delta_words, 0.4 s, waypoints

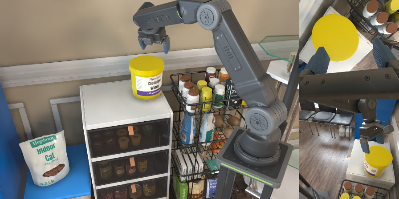R 24 501 1133, 19 91 36, 90 -1 -44, 94. Camera 1553, 0 56 83, 100 0 0

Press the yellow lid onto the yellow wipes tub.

done
